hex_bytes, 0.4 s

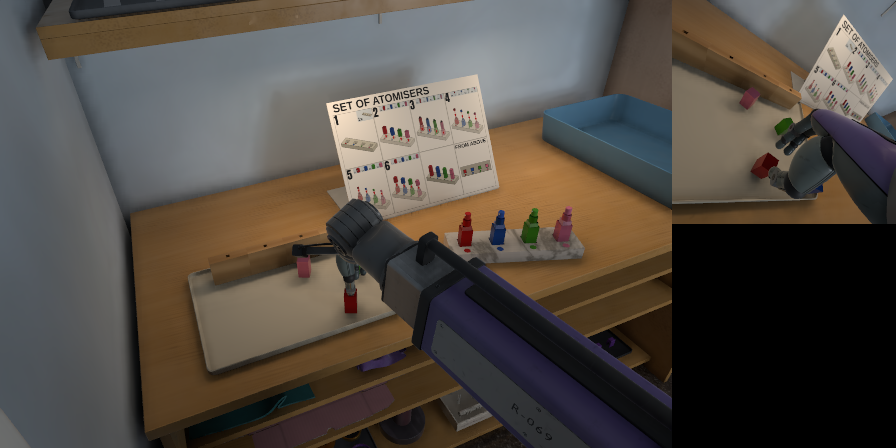R -2 591 658, 0 100 0, 5 0 100, 26, tips 15 27 122, 24 68 123, 6 68 123, -9 32 78, -18 32 70. Base. Camera 1466, -3 57 82, 100 5 0

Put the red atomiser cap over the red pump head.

8137FA94080380681F9D07FE7CA7FD800838803800839806800800800800800800800800800
